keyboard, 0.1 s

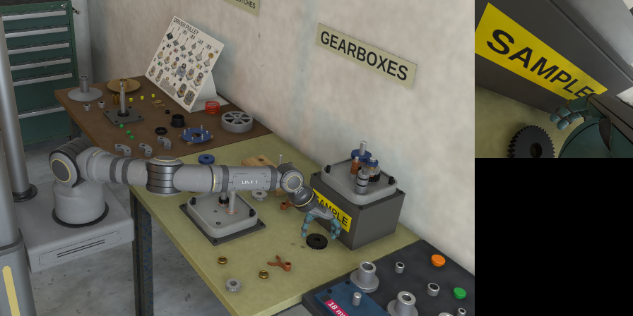R 282 913 1157, 0 100 0, 100 0 4, 68, tips 13 -1 105, 20 80 105, 5 80 105. Base. Camera 947, 3 51 86, 100 -6 0

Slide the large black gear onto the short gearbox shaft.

> f4
